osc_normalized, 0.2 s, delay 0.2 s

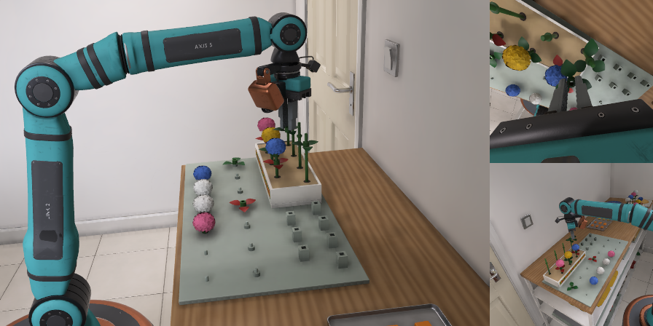R 694 83 213, -1 -1 -100, 70 -72 0, 15. Camera 572 -1054 595, 1 92 -39, 100 -3 -7

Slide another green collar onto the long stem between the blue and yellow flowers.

[0.066, 0.122, 0.017, -0.010, 0.001, -0.056, 0.81]
